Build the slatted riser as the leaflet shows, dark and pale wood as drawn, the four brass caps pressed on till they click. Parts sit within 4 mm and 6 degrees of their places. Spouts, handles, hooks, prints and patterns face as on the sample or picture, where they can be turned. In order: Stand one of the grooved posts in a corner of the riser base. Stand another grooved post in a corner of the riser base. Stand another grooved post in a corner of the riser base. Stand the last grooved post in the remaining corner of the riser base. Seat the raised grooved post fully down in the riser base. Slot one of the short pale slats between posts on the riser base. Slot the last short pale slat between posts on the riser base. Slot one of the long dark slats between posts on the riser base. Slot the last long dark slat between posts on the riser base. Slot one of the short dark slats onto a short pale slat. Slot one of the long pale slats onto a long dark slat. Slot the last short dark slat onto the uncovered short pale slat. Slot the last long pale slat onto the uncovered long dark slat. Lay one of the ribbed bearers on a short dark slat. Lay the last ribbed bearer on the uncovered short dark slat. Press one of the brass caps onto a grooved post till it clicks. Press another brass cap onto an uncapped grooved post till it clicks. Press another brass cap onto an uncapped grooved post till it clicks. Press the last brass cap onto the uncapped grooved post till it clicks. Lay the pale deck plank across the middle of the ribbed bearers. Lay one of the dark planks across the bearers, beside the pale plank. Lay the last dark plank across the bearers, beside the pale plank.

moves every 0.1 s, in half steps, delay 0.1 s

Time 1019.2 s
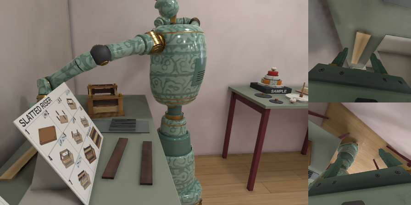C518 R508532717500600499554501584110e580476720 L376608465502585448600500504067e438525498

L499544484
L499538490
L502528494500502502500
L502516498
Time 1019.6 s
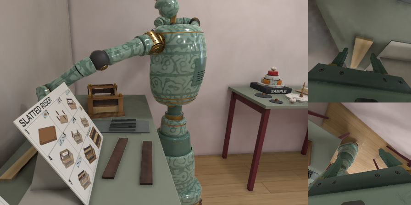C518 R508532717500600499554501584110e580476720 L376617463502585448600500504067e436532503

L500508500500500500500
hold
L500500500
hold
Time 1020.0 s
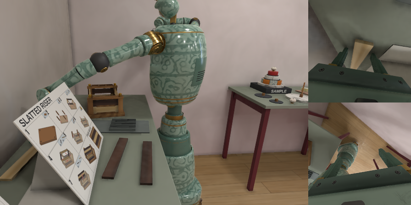C518 R508532717500600499554501584110e580476720 L376619463502585448600500504067e435534505

L502498500500500500460
L500498500500500500460
L500500500500500500460
L500500500500500500490
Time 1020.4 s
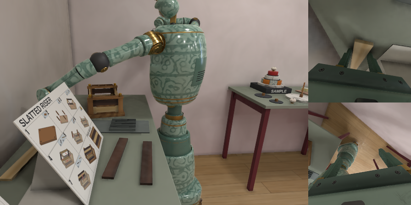C518 R508532717500600499554501584110e580476720 L376619462502585448600500504041e435533505

L500500500500500500490
L500500500500500500490
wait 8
L500490506
L501478512
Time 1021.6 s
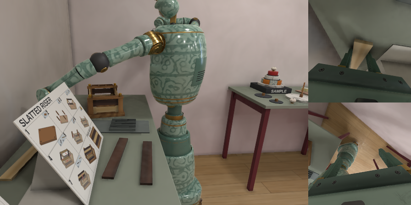C518 R508532717500600499554501584110e580476720 L376619463502585448600500504041e435534505

L501464520
L500458532
L498460542
L499464546
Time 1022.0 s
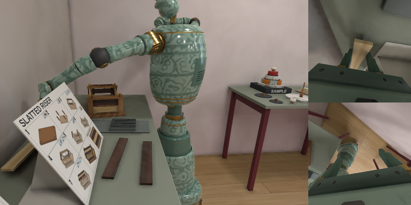C518 R508532717500600499554501584110e580476720 L376612468502585448600500504041e437528500

L500472540
L500482528
L501490516
L500496506
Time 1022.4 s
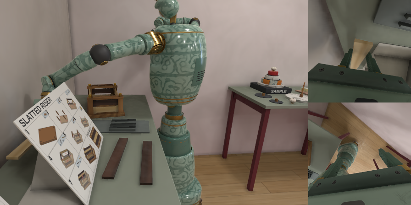C518 R508532717500600499554501584110e580476720 L376607476502585448600500504041e438524498

L500498502
hold
hold
L499490514
L500482532500498502500
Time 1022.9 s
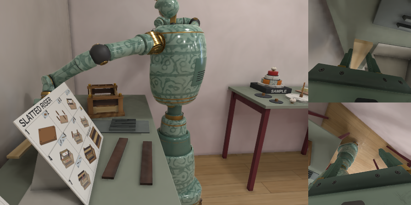C518 R508532717500600499554501584110e580476720 L376606476502585448600500504041e438524498

L499468554
L498458574498496500500
L495450586
L495450588500496500500
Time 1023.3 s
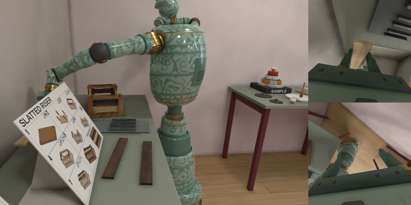C518 R508532717500600499554501584110e580476720 L375599490502585447600501506041e438522498

L497450590500496500500
L497450592500496498500e476492527
L497452592500496498500
L499454594500496500500
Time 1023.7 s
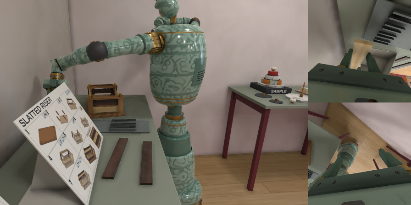C518 R508532717500600499554501584110e580476720 L374588509504585448600501508041e434521502

L508460596500494500500
L514464595500494500500
L522474597500494498500
L530482596500494498500
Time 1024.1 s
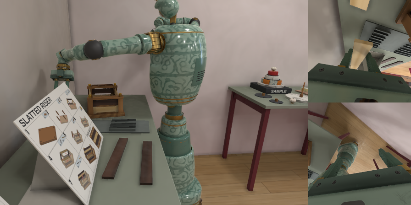C518 R508532717500600499554501584110e580476720 L376580529505585448599501512041e428520510

L536490598500494500500
L540496596500494500500
L544498596500494500500
L546500596500494498500
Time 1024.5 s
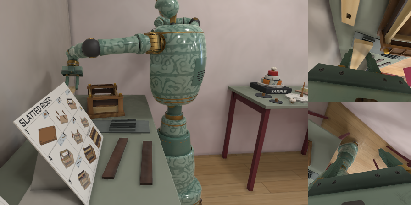C518 R508532717500600499554501584110e580476720 L384578550508585448599501516041e423519519

L544500594502494498500
L544498596502492500500
L544498594500492500500
L544498594500494498500
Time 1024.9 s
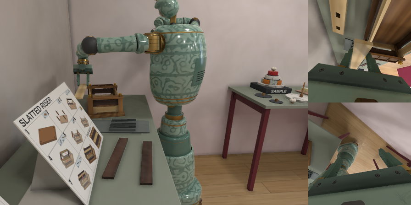C518 R508532717500600499554501584110e580476720 L394578570510585449598501522041e418516532

L542498594500494498500
L541498592500494500500
L542498594500494500500
L544498594500494500500
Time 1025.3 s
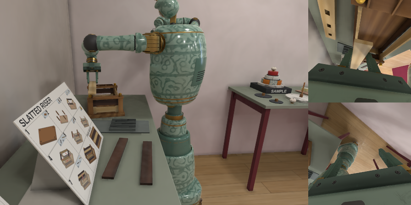C518 R508532717500600499554501584110e580476720 L403577590513585449597501526041e415514548

L539498588502494500500
L534500574502496500500e508506564
L523512549
L511522523500498500500
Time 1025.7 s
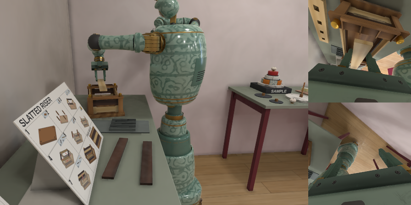C518 R508532717500600499554501584110e580476720 L411578608515585450596500530041e416513565

L504518508
L502508502
L502502500
hold
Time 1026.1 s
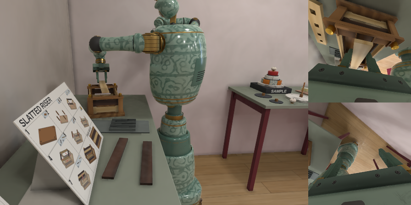C518 R508532717500600499554501584110e580476720 L411581610516585450595500531041e417516568

hold
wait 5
L502506498498502500500
L504514498
L504518498498500498500
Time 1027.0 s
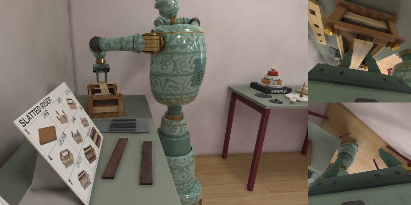C518 R508532717500600499554501584110e580476720 L412582610515585450595501530041e417517568

L502518498498500498500
L502518498
L502516500
L502510500
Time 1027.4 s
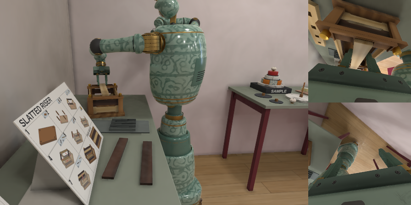C518 R508532717500600499554501584110e580476720 L412586610516584449595500530041e418520569

L500506500
hold
hold
L502502500
L502504500500500502525
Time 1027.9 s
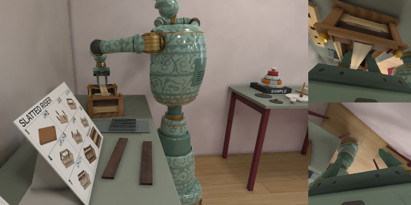C518 R508532717500600499554501584110e580476720 L412587610516585449595500530041e418521569

hold
L500504498
hold
hold
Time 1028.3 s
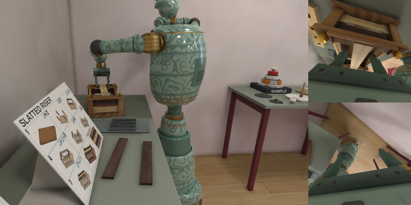C518 R508532717500600499554501584110e580476720 L412588610515585449595501530066e418521569

hold
L500484500
L502468498
L507454490508504500500
L515450479516510501500
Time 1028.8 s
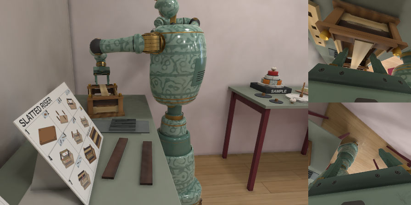C518 R508532717500600499554501584110e580476720 L412585610515585449595501530066e417519569

L520462467524514503500
L524480461528516504500e494510402
L526490458532518504500e502520398
L526490460532518504500e510518397
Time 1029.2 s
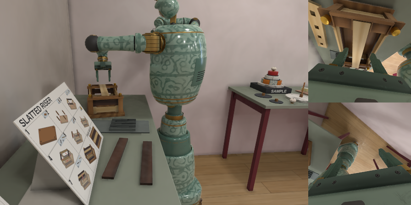C518 R508532717500600499554501584110e580476720 L416577604509592462598499520066e415516552

L526488460532518502500
L526488460530518502500
L524488465528516504500
L522490469524514505500
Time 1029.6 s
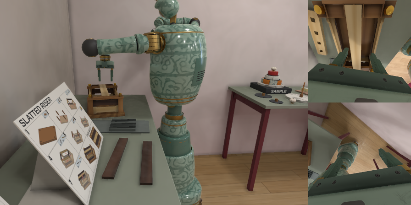C518 R508532717500600499554501584110e580476721 L421575595502599485600499506066e419519530

L517492477516512501500
L511494485510508501500
L508498492506504500500
L504500496
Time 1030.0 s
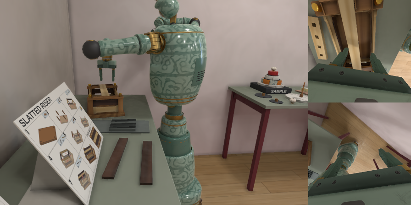C518 R508532717500600499554501584110e580476720 L425574590499600499600501497066e424520518

L500500498502500500500
hold
hold
hold
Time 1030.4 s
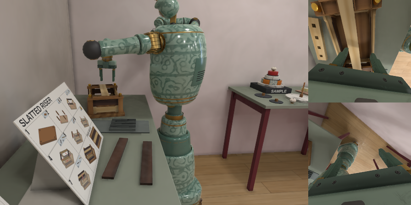C518 R508532717500600499554501584110e580476720 L425574589499600501600501497066e425520516

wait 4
B500499503
B499498511
B499496522
B498494534
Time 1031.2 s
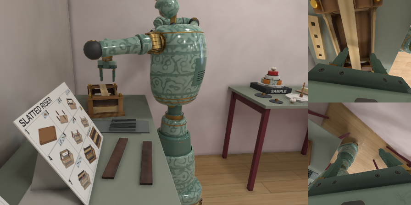C518 R506532717500600499553501585110e578476721 L426574587499600500600501499066e426520515

B498492545
B497490555
B497488563
B497487570
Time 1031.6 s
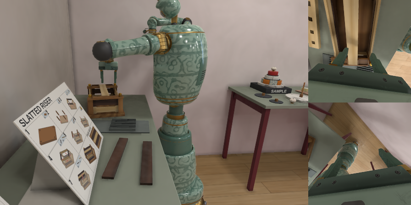C518 R491532714500600499540501592110e565476728 L431574574499600500599501513066e440520504

B497486575
B496485578
B496485578
B496486578
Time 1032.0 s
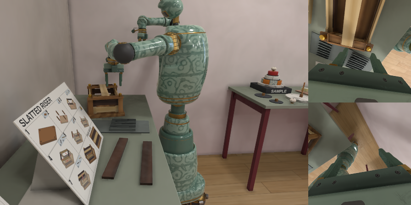C518 R471532705500600499518501598110e539476735 L443574556499600500594501535066e466520489

B497486575
L500500500 B497487569
B497488563
B497490554
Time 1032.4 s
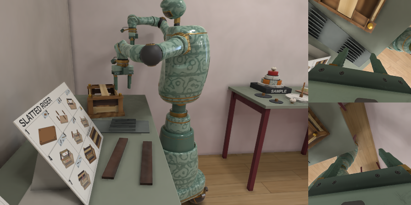C518 R453532692500600499496501600110e513476736 L458574540499600500584501555066e496520480

B498492544
B498494534
B499496523
B500498511
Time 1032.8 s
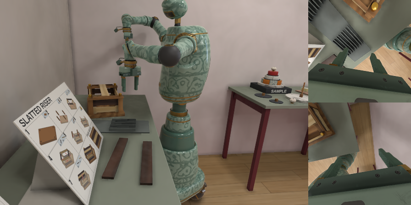C518 R444532683500600499484501599110e496476734 L468574533499600500577501564066e515520478

hold
hold
hold
hold
